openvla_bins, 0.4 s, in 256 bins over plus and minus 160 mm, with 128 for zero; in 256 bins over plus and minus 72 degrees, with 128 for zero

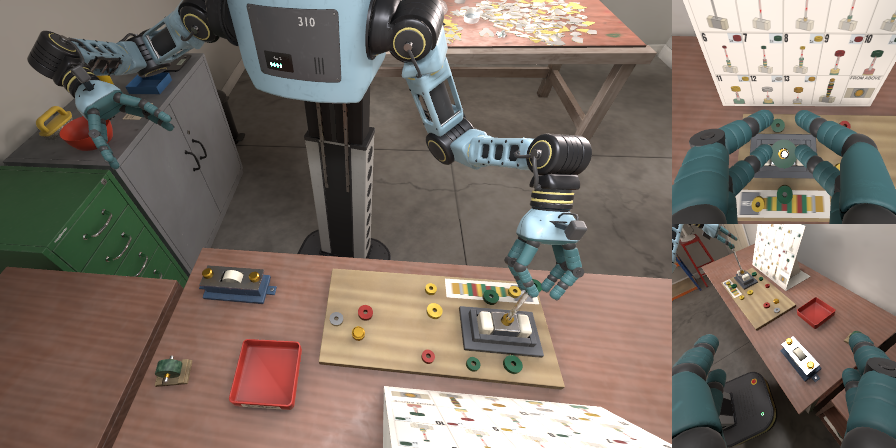R -392 -168 682, 70 71 7, -65 67 -36, 112, tips 19 -66 131, 19 66 131, -19 66 131, -19 -66 131. L 349 107 587, -4 99 16, -99 -5 11, 18, tips 19 17 131, 19 -17 131, -19 -19 131, -19 18 131. Base. Camera 775, -6 -64 -76

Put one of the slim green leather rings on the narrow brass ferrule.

128 128 128 128 128 128 255 128 128 128 128 128 128 128 128 128 128 128 128 128 135 138 128 128 128 42 128 128 128 128 128 128 128 128 128 128 127 127 128 128 128
